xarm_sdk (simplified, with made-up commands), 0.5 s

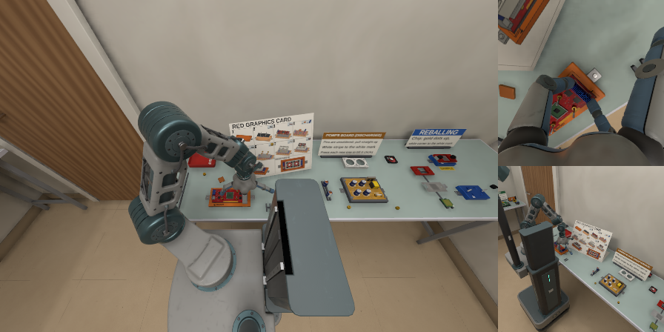R -41 -297 39, 0 -1 -100, -2 100 -1, 39, tips 0 -30 161, 129 0 133, 0 28 158, -108 0 147. Base. Head -90 52. Camera -60 88 746, 0 -62 -79, -100 0 0
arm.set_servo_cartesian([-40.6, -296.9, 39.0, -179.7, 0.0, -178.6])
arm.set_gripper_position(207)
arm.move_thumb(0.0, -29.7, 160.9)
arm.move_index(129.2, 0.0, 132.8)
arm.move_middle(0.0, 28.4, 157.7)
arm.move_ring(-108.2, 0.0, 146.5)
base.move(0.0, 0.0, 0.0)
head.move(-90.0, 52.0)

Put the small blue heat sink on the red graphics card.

arm.set_servo_cartesian([-40.5, -296.9, 37.6, -179.6, 0.0, -178.6])
arm.set_gripper_position(273)
arm.move_thumb(0.0, -38.6, 159.5)
arm.move_index(129.5, 0.0, 132.7)
arm.move_middle(0.0, 36.5, 157.1)
arm.move_ring(-110.3, 0.0, 145.6)
base.move(0.2, 0.0, 0.0)
